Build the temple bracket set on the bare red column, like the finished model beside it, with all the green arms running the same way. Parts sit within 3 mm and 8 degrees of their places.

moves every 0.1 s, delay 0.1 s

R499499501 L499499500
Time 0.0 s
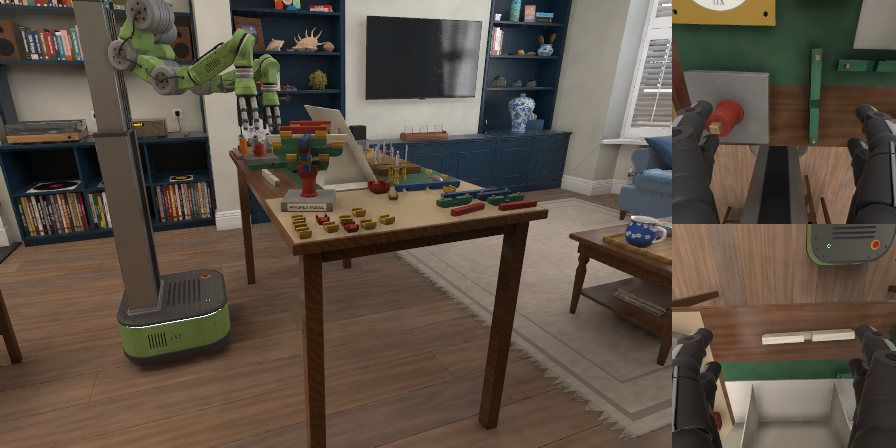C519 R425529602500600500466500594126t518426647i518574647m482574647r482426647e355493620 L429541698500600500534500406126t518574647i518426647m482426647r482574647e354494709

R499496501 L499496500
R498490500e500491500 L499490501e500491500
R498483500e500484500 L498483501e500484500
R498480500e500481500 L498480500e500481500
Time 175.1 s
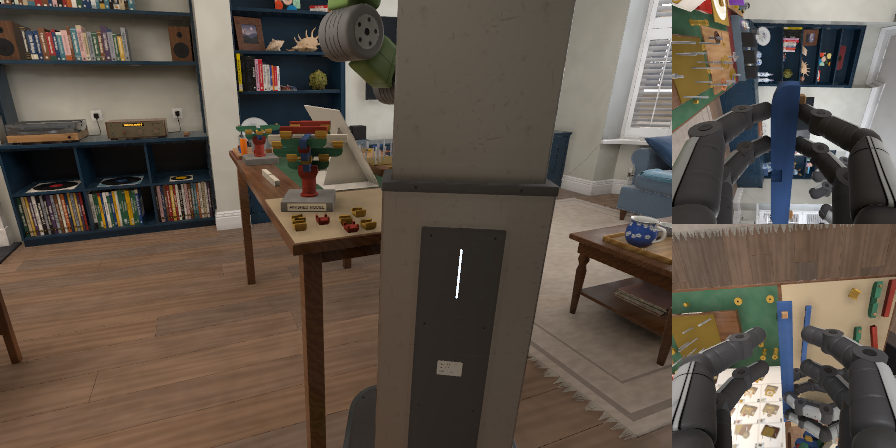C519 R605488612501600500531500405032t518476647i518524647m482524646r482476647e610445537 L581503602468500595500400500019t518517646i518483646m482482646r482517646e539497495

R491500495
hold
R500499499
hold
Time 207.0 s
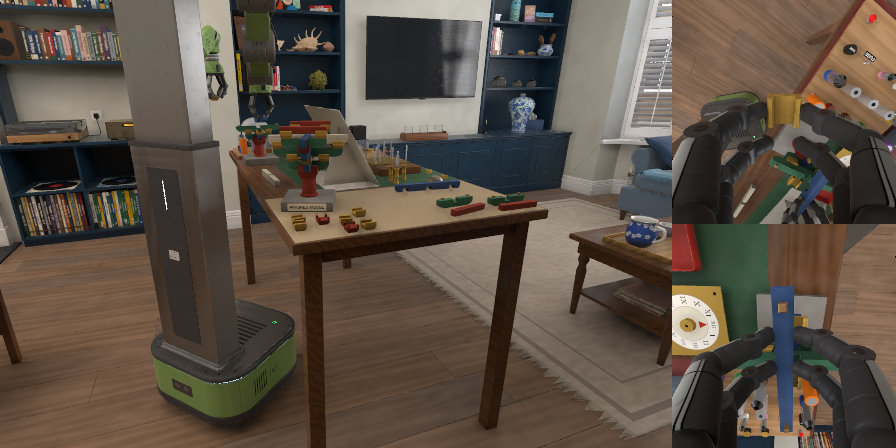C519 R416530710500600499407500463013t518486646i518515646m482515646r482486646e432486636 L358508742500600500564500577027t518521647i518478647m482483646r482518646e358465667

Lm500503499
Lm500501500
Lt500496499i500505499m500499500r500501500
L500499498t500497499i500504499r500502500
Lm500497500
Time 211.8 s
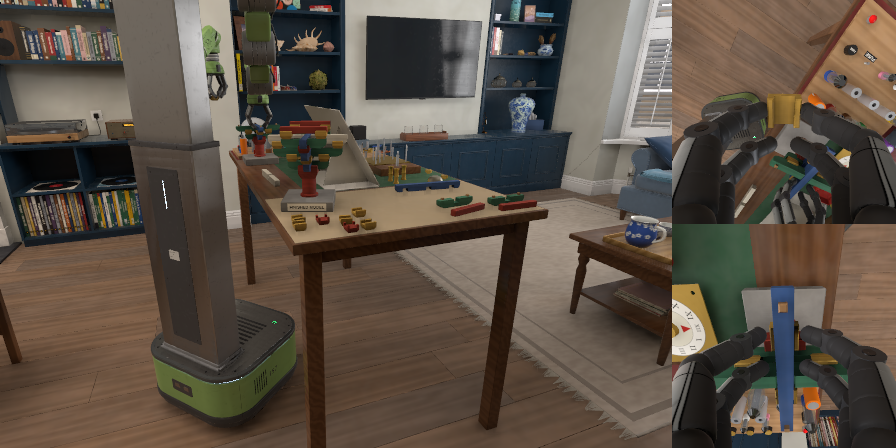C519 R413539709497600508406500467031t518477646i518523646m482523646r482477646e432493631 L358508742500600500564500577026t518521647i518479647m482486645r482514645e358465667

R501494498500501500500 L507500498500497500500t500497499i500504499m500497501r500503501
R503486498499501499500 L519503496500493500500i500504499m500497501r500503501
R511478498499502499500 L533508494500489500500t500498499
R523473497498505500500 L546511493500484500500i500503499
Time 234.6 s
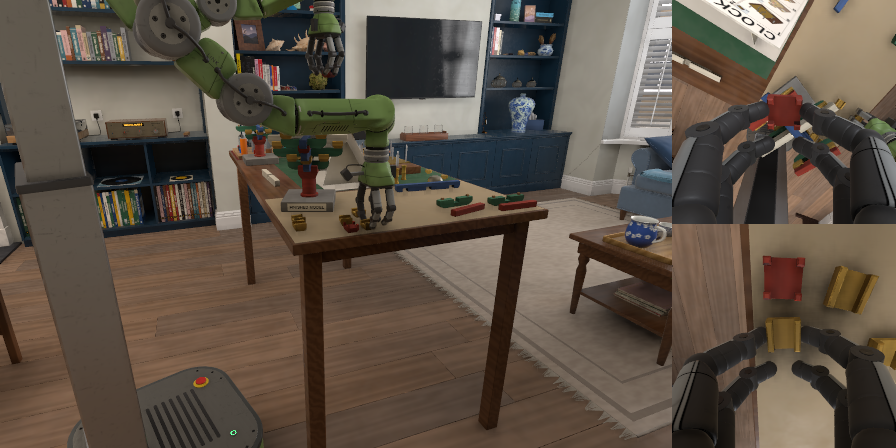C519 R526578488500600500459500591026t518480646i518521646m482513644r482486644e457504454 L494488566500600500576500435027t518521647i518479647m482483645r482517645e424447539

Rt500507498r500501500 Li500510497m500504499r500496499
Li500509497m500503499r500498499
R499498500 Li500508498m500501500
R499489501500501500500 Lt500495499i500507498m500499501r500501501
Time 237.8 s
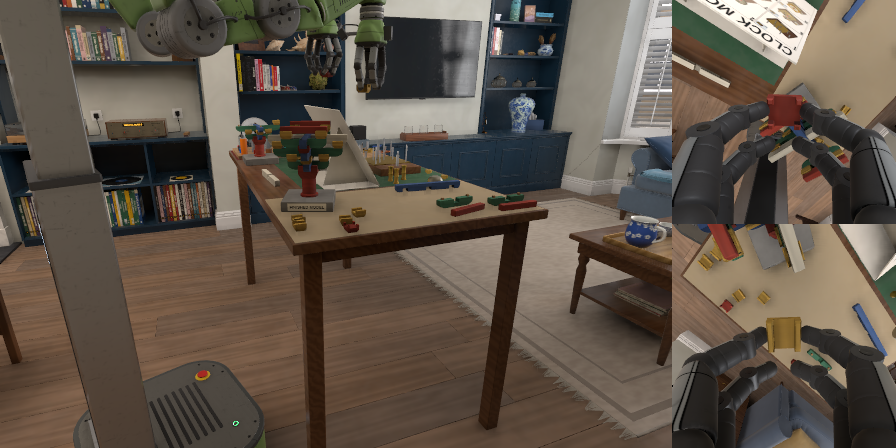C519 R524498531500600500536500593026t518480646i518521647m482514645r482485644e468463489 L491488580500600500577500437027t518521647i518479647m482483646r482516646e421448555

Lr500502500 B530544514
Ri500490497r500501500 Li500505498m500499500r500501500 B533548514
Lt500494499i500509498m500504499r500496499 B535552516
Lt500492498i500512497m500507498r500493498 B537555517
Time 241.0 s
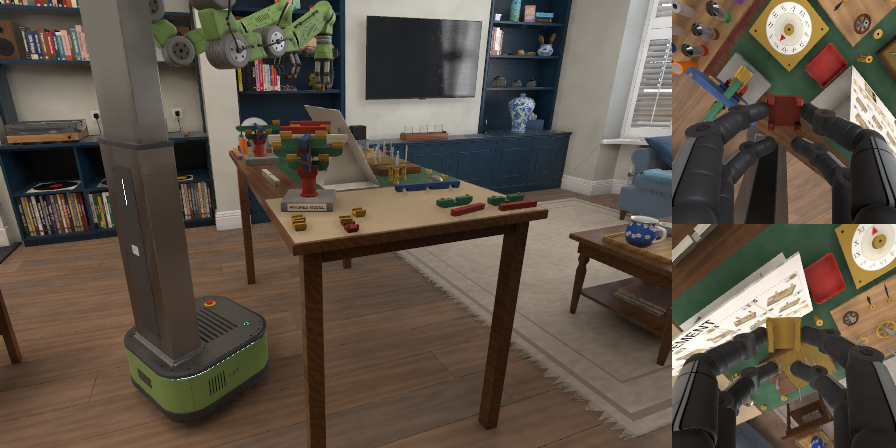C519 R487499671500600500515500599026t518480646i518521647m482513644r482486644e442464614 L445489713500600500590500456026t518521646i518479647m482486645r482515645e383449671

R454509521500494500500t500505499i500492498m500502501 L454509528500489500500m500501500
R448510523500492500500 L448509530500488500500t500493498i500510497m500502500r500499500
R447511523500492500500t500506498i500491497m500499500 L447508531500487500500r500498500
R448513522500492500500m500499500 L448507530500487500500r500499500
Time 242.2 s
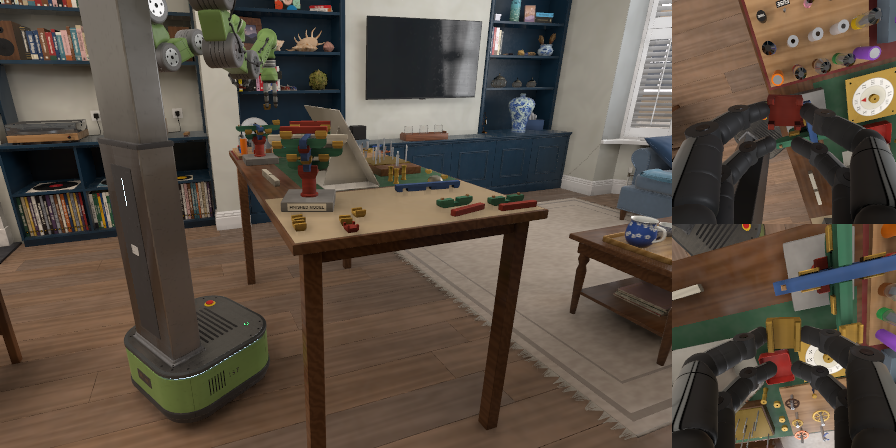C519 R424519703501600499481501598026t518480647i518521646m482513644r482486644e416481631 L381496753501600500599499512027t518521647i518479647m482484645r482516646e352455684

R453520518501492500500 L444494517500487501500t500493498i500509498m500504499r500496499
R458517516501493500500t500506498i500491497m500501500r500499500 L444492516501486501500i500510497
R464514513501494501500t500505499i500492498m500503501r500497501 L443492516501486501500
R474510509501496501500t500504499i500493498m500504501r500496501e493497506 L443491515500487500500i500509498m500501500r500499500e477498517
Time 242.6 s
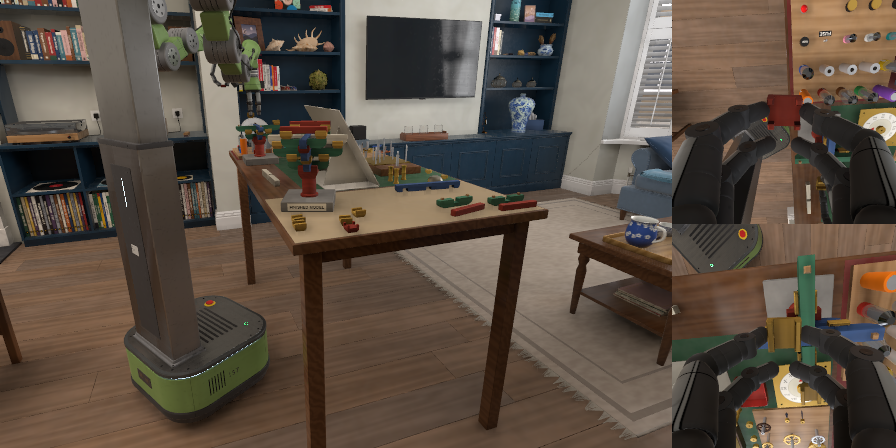C519 R405527712501600499470501595026t518480647i518521647m482513644r482487644e408482637 L356494763501600500595499532026t518521647i518479647m482486645r482514645e343453690

R484506505501497501500 L445489514500488500500t500495498i500507498m500498500r500502500
R493503502i500494498r500498501 L451489511501489501500t500496499i500506499m500497501r500503501
L459489509501490501500t500497499i500505499m500496501r500504501
Rt500506498i500492498m500499500r500501500 L470492505500493501500
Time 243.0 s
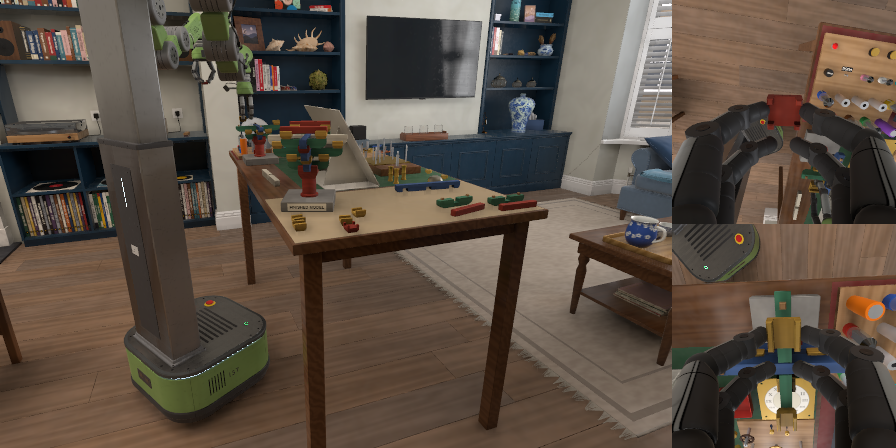C519 R398530715500600500467500594026t518479647i518521647m482516645r482483645e406481639 L334490770501600500588499548027t518521647i518479647m482485645r482515645e333450696

R501498498 L479493503500495501500
L490496500t500496499i500506498m500500499
L497498499t500495499i500508498m500502500r500498500
L500499498501500500500i500509497m500503499r500497499
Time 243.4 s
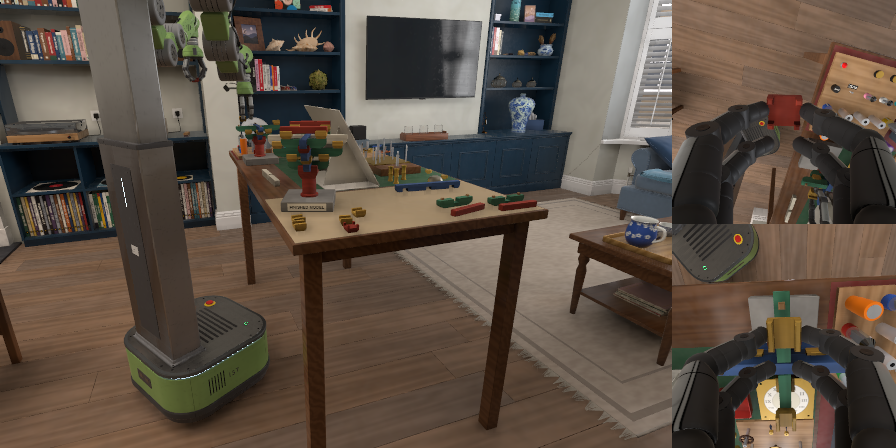C519 R398530715500600500467500594026t518480647i518522647m482515645r482484645e406481639 L326488772500600500584500554027t518521647i518479647m482483645r482517646e331448698

Lt500494498
Lt500495498i500508497r500499499
Rt500505498i500492498m500501500 Li500506498m500499500r500501500
Rr500499500 Lt500496499i500505499m500498501r500502501
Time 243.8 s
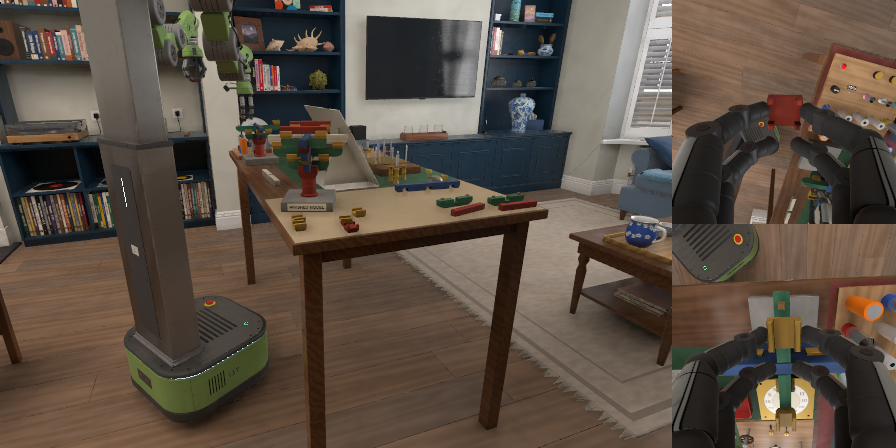C519 R398530715500600500467500594026t518480647i518522647m482515645r482484645e406481639 L326488772501600500584499554026t518521647i518479647m482486645r482514645e331449698

R501499497i500493498 L502499497t500495499i500507498m500499500r500501500
R502500497t500506498i500491497m500499500r500501500 Lt500494498i500509497m500502499r500498499
Rt500507498i500489497m500497499r500503499 Lm500502499r500498499
Rm500496499r500504499 Li500508498m500501500r500499500
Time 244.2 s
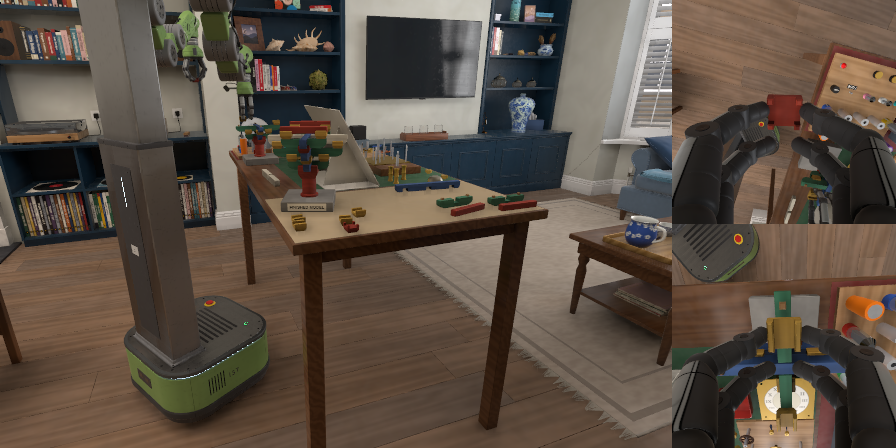C519 R399530715500600500467500594026t518480646i518522647m482515645r482484645e406481638 L326488772501600500584499554026t518521647i518479647m482486645r482515645e331449698

hold
Rm500499500 Li500509497m500501500r500499500
R497500497t500506498i500491497m500501500r500499500
R492502495i500492498m500502501r500498501
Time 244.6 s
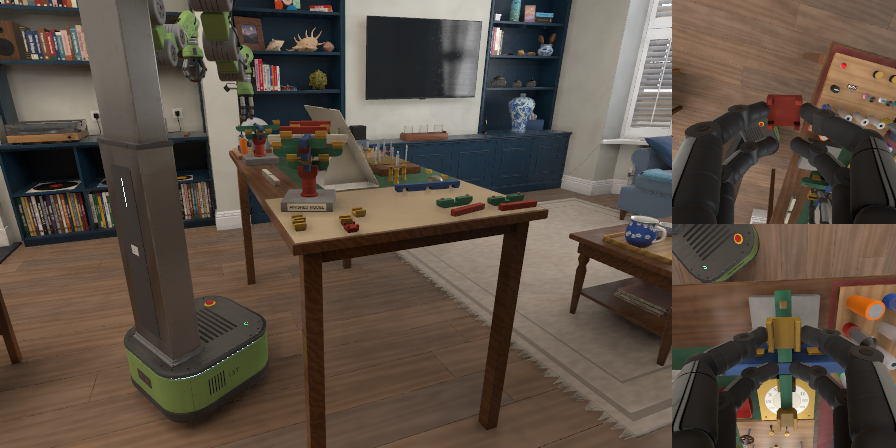C519 R399530715500600500467500594026t518480647i518521647m482512644r482487644e406481638 L326488772501600500584499554026t518521646i518479647m482486645r482514645e331449698

R490504493t500505499i500493498m500503501r500497501
R491504493r500497501
R493504495 Li500508498m500499500r500501500
R496505497m500502500
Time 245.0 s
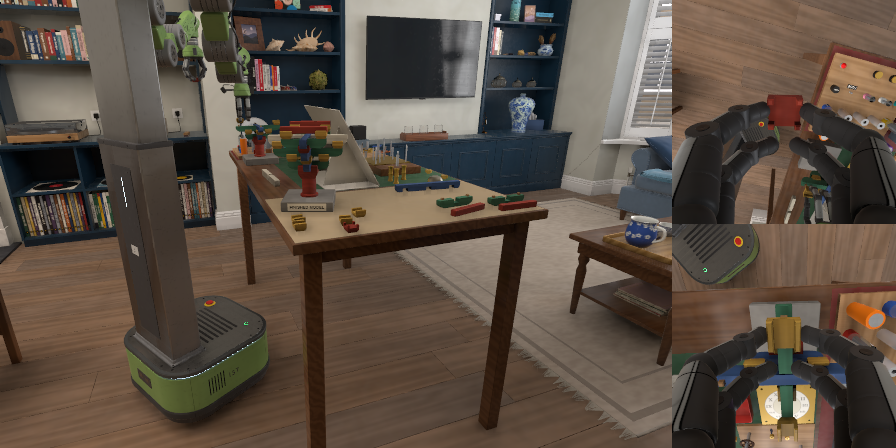C519 R395532713500600500467500594026t518479647i518521647m482515645r482484645e404483637 L326488772501600500584499554026t518521646i518479647m482487644r482513645e331449698

R498505498t500504498i500494498r500498500 L501499498
R499504498
R500502498r500499500
Rt500507498i500491497m500497499r500503499 Li500510498m500501500r500498500
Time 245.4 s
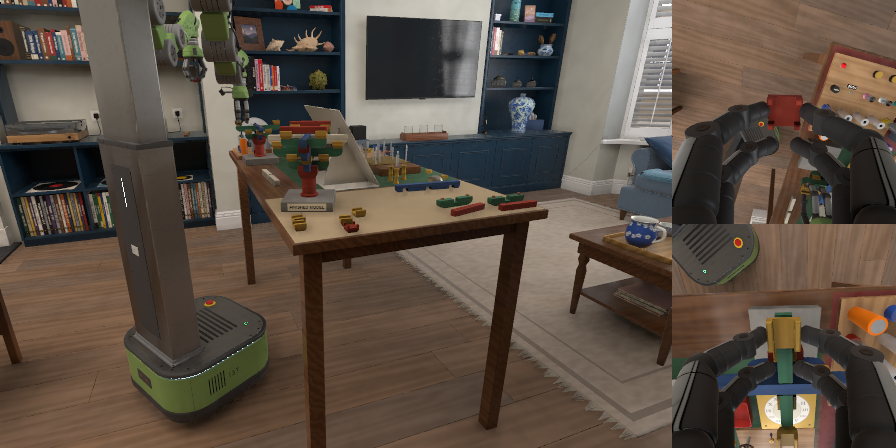C519 R394535713500600500467500594026t518479646i518521647m482516645r482483645e404484637 L326488772501600500584499554026t518521646i518479647m482486645r482514645e331449698

Rt500508498i500489497m500496499r500505499 Li500510497
Rm500496499 Lm500502500
R500499498 Li500509497m500501500r500500499
Rt500504499i500494498m500499500r500501500 Lt500495499i500507498m500499501r500502501
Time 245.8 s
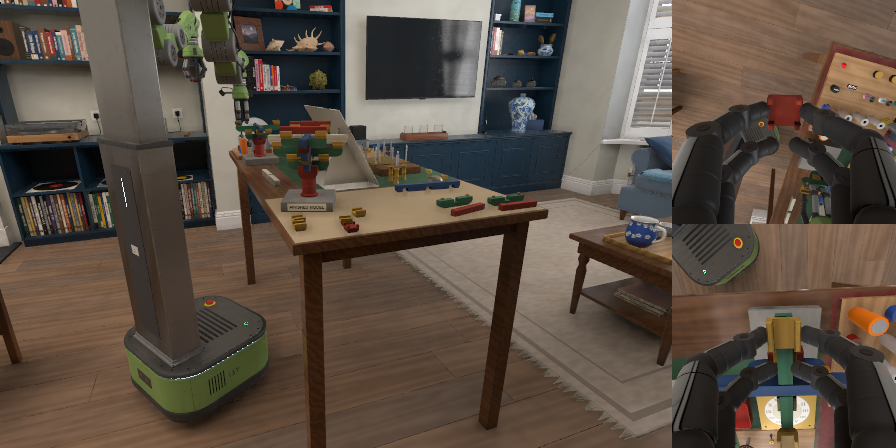C519 R394535713500600500467500594026t518480647i518521647m482513644r482487644e404484637 L326488772501600500584499554026t518521646i518480647m482487645r482513645e331449698

Rt500501500i500499500m500501500r500498500 Lm500497501r500503501
Rt500499500i500501500m500503501r500497501 Lt500496499i500506498r500503501
Rt500498500i500502500m500504501r500496501 Li500505498m500497500r500503500
Rt500498499m500504500r500496500 Lt500496499m500497500r500503500
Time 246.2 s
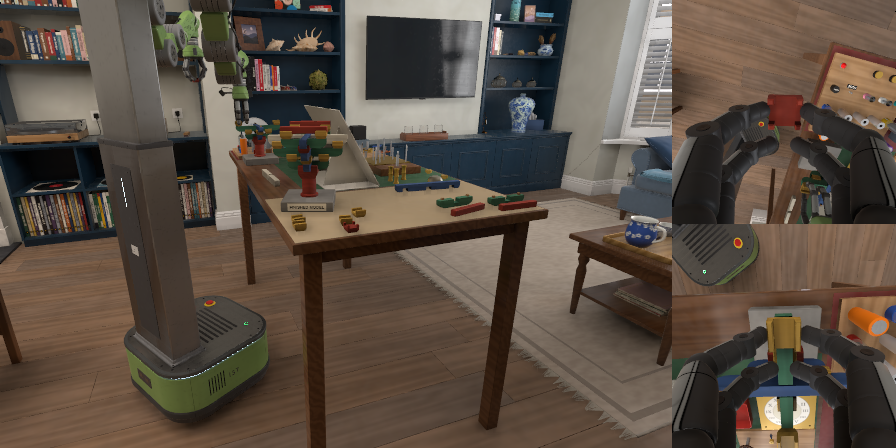C519 R394535713500600500467500594028t518479647i518522647m482513644r482486644e404484637 L326488772501600500584499554026t518521647i518479647m482485645r482515645e331449698

Rt500497500i500502500m500504500r500496500 Lm500498500
Rt500493500i500506500m500510501r500490501 Lt500494499i500508498m500502500r500498500
Rm500511502r500490502 Lt500492498i500511497m500506499r500494499
Rm500510502r500491502 Li500512496m500507498r500493498
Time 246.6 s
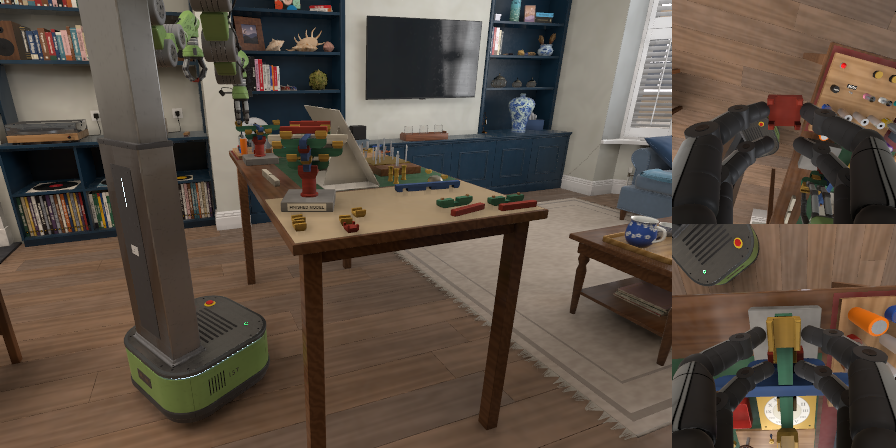C519 R394535713500600500467500594037t518473647i518526647m482521645r482479645e404484637 L326488772501600500584499554026t518521647i518479647m482484645r482516645e331449698

Rr500494501 Lt500493498i500510497m500503499r500497499
Lt500495498i500508498m500498500r500502500
Rm500502500 Lt500496498i500506498m500495501r500504501
Lt500497499i500505499m500495502r500505502
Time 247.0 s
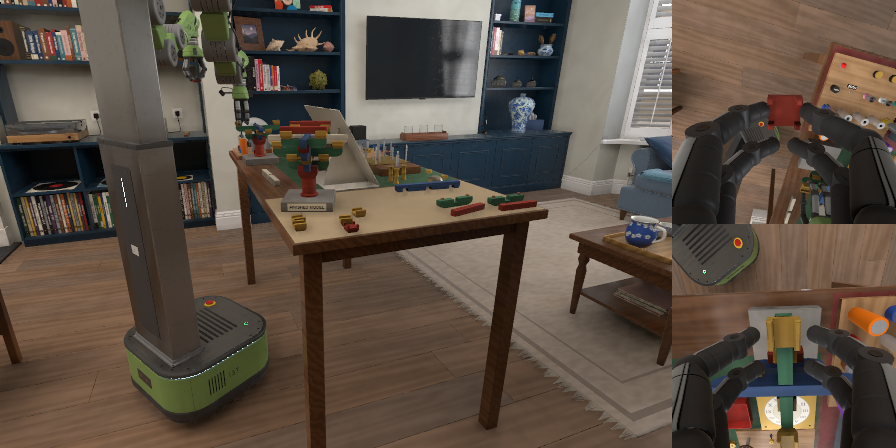C519 R394535713500600500467500594043t518471647i518529647m482528646r482471646e404484637 L326488772501600500584499554026t518521647i518479647m482487644r482513644e331449698

Li500504499m500496501
Lt500494498i500507498m500501500r500500501
Li500508498r500498499
hold
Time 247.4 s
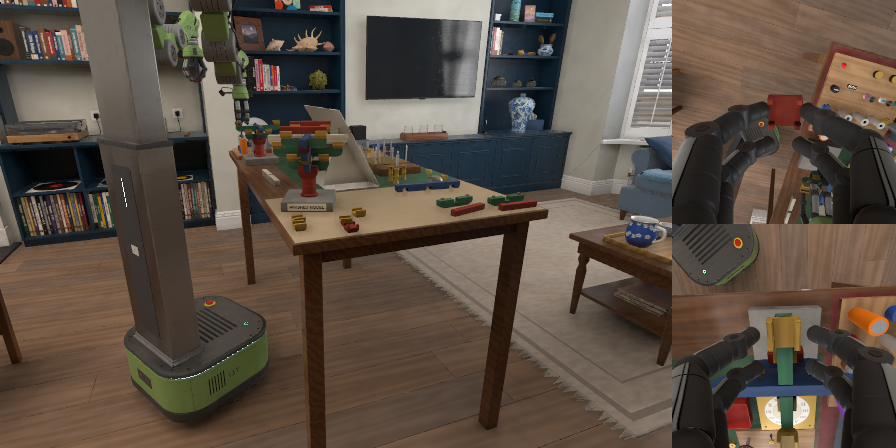C519 R394535713500600500467500594043t518471647i518529647m482529646r482471646e404484637 L326488772501600500584499554026t518521647i518479647m482484645r482516646e331449698

R501495498 Lt500495499m500501500r500499499
R500486498 Li500507498
R500476498
R500468498 Lm500499500r500501501
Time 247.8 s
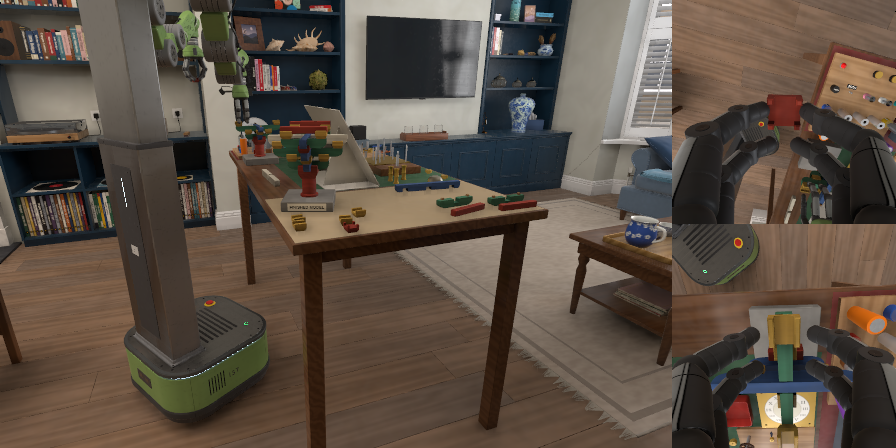C519 R394531713500600500467500594043t518471647i518529647m482530646r482471646e403482637 L326488772501600500584499554026t518521647i518479647m482486645r482514645e331449698

R500467498 Lt500496499i500506499m500498501r500502501
R500473498 Lt500497499i500505499m500497501r500503501
R500482498 Li500504499
Lt500498499m500497500r500503501
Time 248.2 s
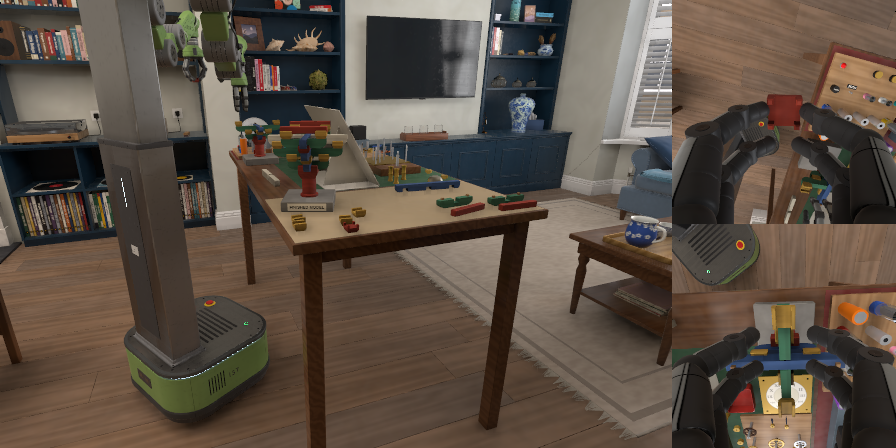C519 R393519713500600500467499594043t518471647i518529647m482530646r482471646e403477639 L326488772501600500584499554027t518521647i518479647m482484646r482516646e331449698

Li500504499
R501499498 Lt500497499i500505499m500499500r500501500
Lt500494499i500508498m500503499r500497499
Lt500492498i500511497m500507498r500493498 B499499496
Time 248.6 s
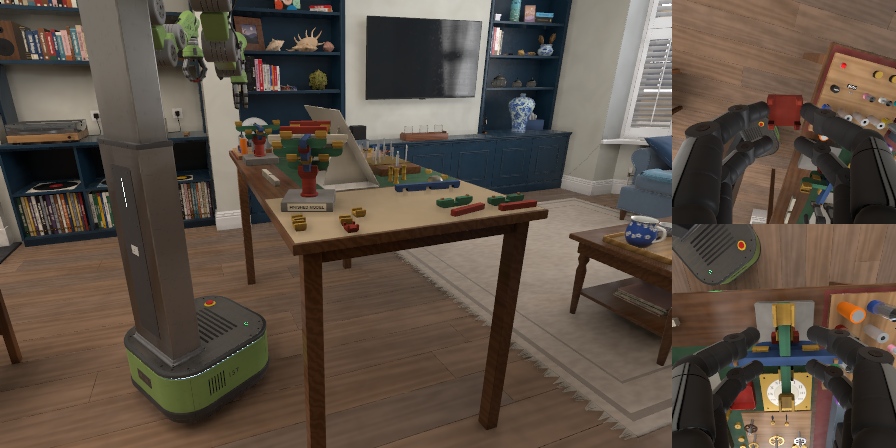C519 R394518713500600500467500594043t518471647i518529647m482530646r482471646e403477639 L326488772501600500584499554027t518522647i518479647m482482646r482518646e331449698

Lm500507498r500493498 B496495483
Lt500493498i500510497m500504499r500496499 B492489465
Lt500495498i500508497m500499500r500501500 B489485450
Lt500496499i500506498m500496501r500504501 B487483444
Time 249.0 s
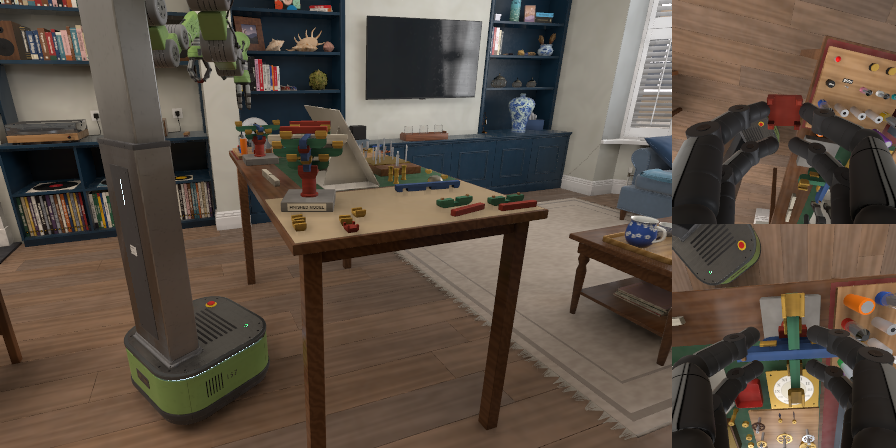C519 R402518708500600500474500596043t518471647i518529647m482530646r482471646e409477630 L339489771501600500588499548026t518521647i518479647m482488644r482512644e342449695

Li500505499 B488484448
Lt500497499i500504499m500496501r500504501 B491488460
Lm500497501r500503501 B495494478
Lr500503501
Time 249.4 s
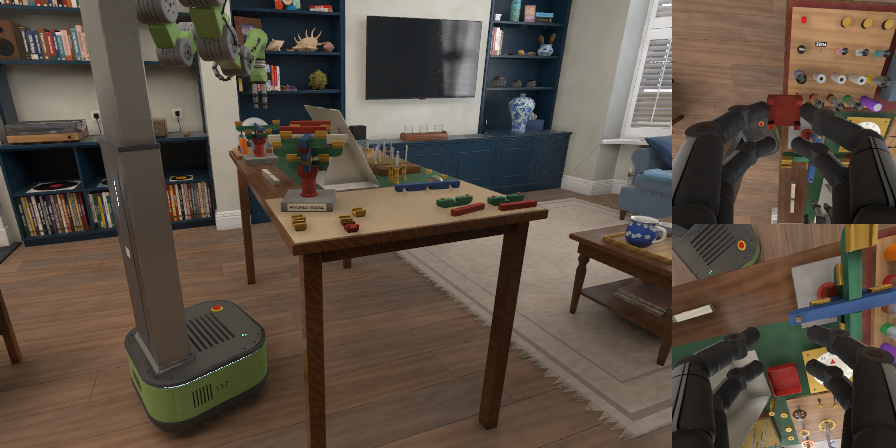C519 R422518690499600501487499599043t518471647i518529647m482530646r482471646e415477617 L369487762500600501594500535027t518521647i518479647m482484645r482516645e357449690

Lr500501500
Lt500495499i500507498m500502500r500498500
Li500508497m500503499r500497499
Lt500494498r500497499
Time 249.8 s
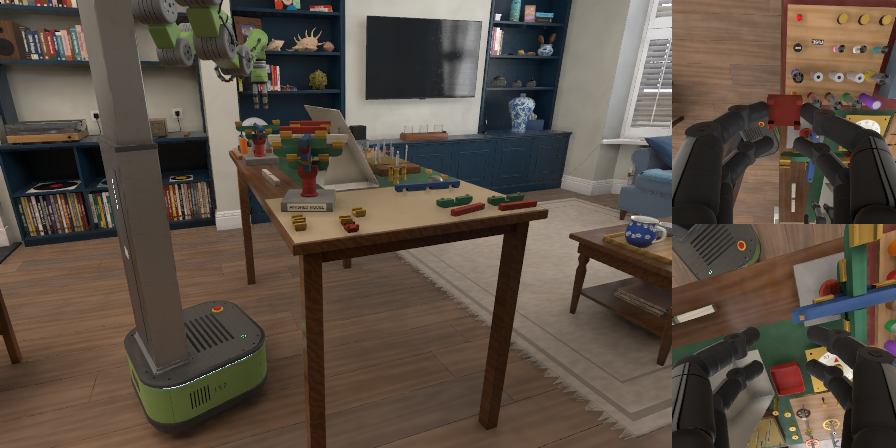C519 R420518693500600500487500599043t518471647i518529647m482530646r482471646e415477618 L367489765501600500594499535027t518521647i518479647m482483646r482517646e356449691

Lt500495498i500507498
Li500505498m500499500r500501500
Lt500496499i500505499m500498501
Li500506499m500499501
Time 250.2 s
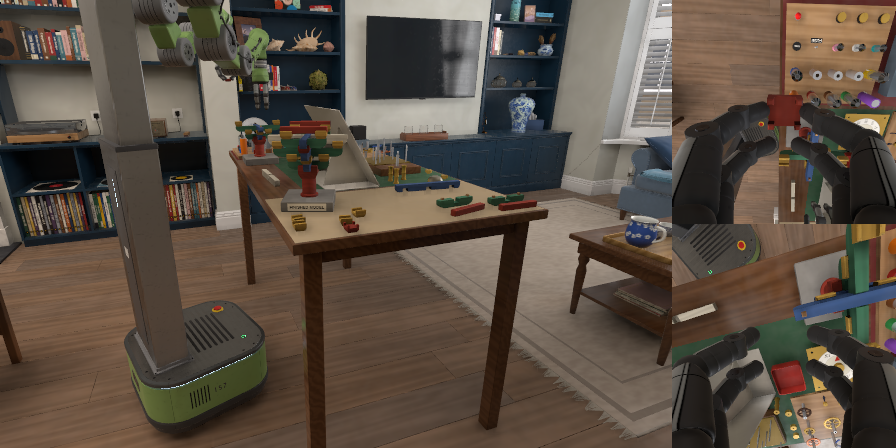C519 R422518691500600500488500599043t518471647i518529647m482530646r482471646e415477617 L368487763500600501594499535027t518521647i518479647m482485645r482515645e357449690

R499500500 Lt500494499i500509498m500502500r500498500
R500503494 L504504495t500494498i500510497m500503499
R500508484 L512510487i500508497m500502499
R500515473 L520518480t500496498i500507498m500499500r500501500
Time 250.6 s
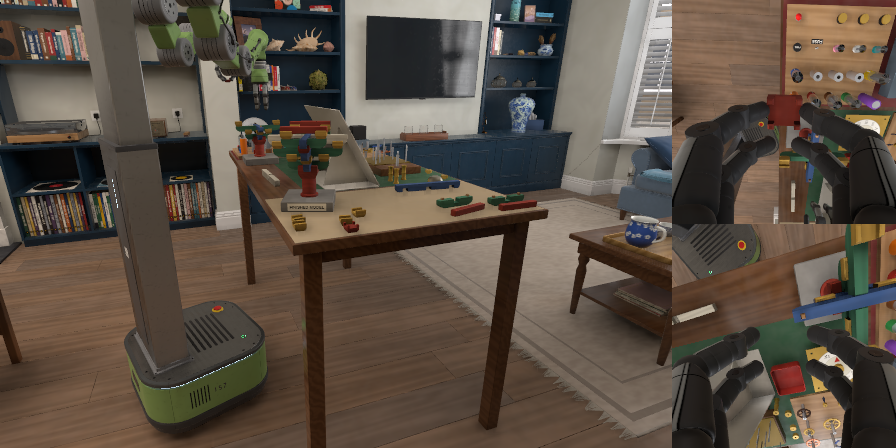C519 R421519691500600500488500599043t518471647i518529647m482530646r482471646e415479615 L369490763501600500594499535026t518521647i518479647m482486645r482514645e357451689

R500521465 L527526475t500496499i500505499m500497501r500503501
R499526460 L531532472500501500500t500497499
R498529458 L532536471499501500500t500496499e512526479
R497529458 L532537472i500507498m500501500r500500499
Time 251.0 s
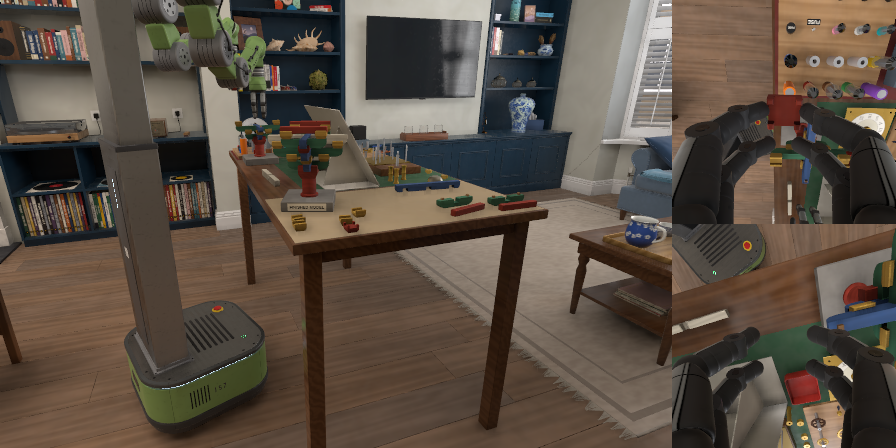C519 R420529676500600501488499599043t518471647i518529647m482530646r482471646e413492600 L380502752500600501594500534027t518521647i518479647m482484646r482516646e362463679

R498528460 L533536472i500506498m500501500
R498526463 L533536472500501500500
R499522468 L533535472
R499517476 L530533474t500495498i500507498r500499500
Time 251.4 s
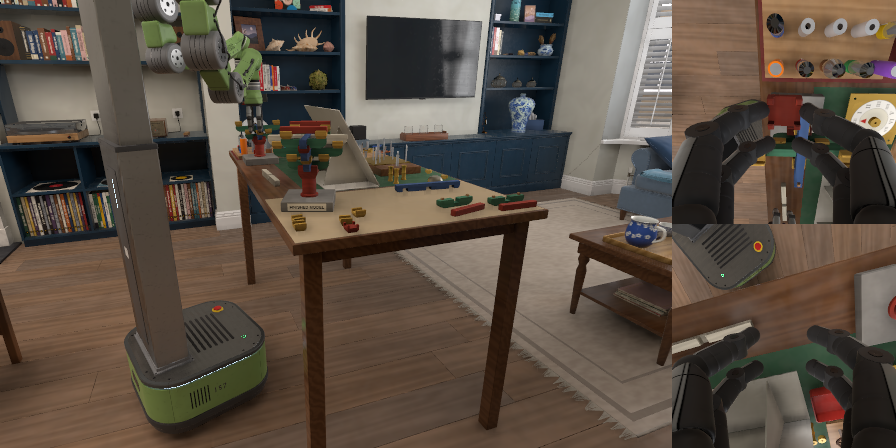C519 R418541660500600501488499599043t518471647i518529647m482530646r482471646e412502584 L394518740500600500594500533027t518521647i518479647m482484646r482516645e366475670

R499512482 L525528477i500508498m500501499
R499507489 L519521482
L514515487t500494499i500509498m500502499r500498500
L508508493t500493498i500511497m500503499r500497499
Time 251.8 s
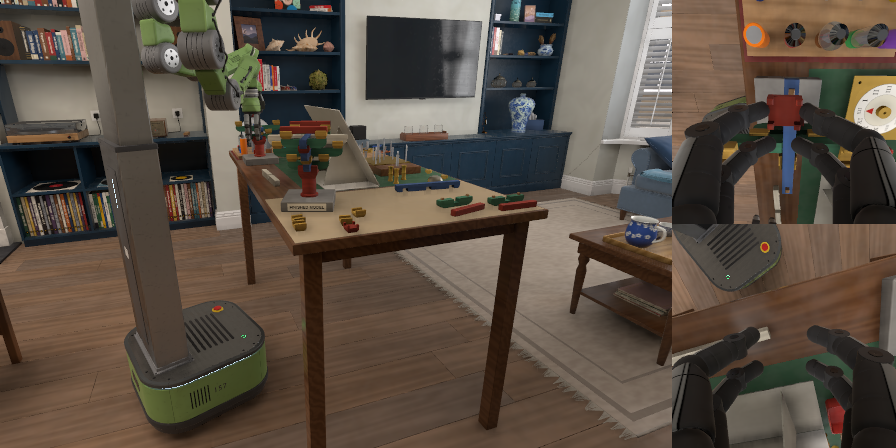C519 R418545653500600500488500599043t518471647i518529647m482530646r482471646e412504579 L404529731500600500594500533026t518521646i518479647m482485645r482515645e367482665

Lm500503499r500496499
L500499498i500510497m500502500r500498500
Lt500495499i500508498m500499501r500501501
Lt500496499i500506498m500496501r500504501
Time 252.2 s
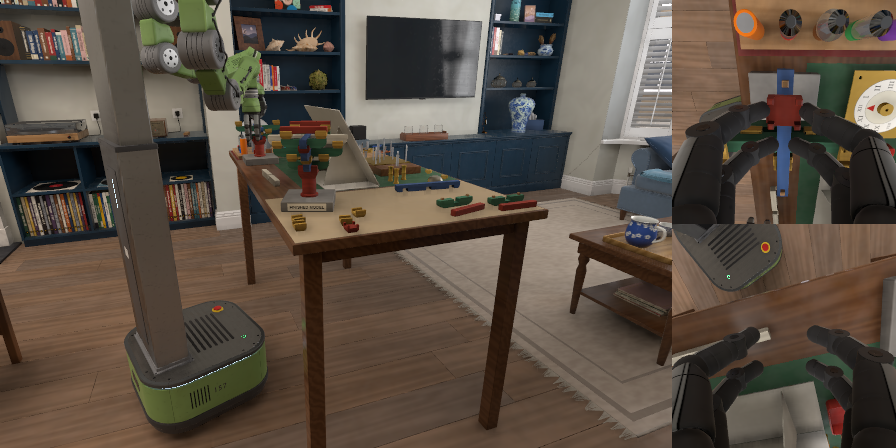C519 R418545654500600500488500599043t518471647i518529647m482530646r482471646e412504580 L405531730500600500594500533026t518521647i518479647m482488645r482512645e368483664

L498501503t500497499i500505498m500495501r500505501
L496505509i500504499
L495506511t500497499m500497501r500503501
L496507507t500496499i500506499m500500501r500500501
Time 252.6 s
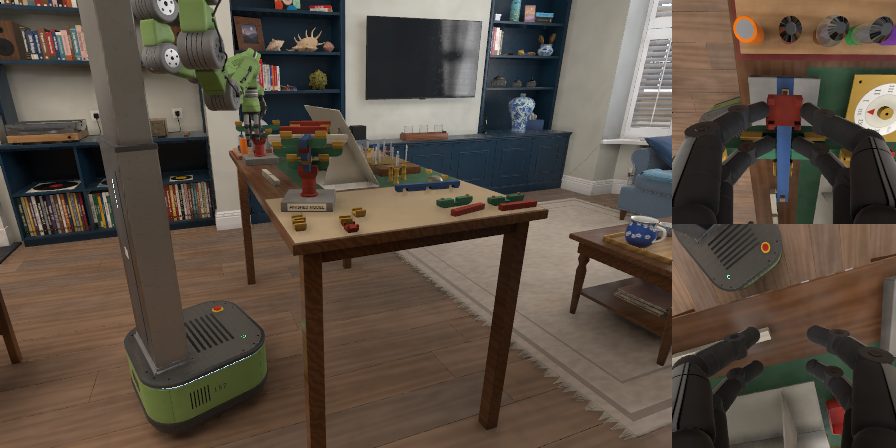C519 R418545654500600500488500599043t518471647i518529647m482530646r482471646e412504580 L404533734500600500594500533027t518521647i518479647m482483645r482517645e368483667

L498506503t500494498i500509497m500504499r500496499
L499505500t500493498i500510497
L499503499t500494499i500509498m500503499r500497499
Lt500495499i500507498m500499500r500501500
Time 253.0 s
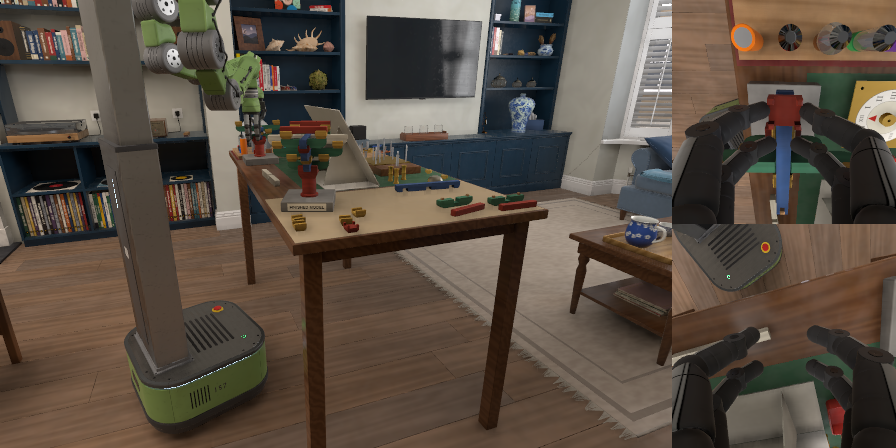C519 R418545654500600500488500599043t518471647i518529647m482530646r482471646e412504579 L404536735500600500594500533026t518521647i518479647m482486645r482514645e368484667

Lt500496499i500506499
Li500505499m500497501r500503501
Lt500497499i500504499m500497501r500503501
Lt500499499i500502499m500499500r500501500
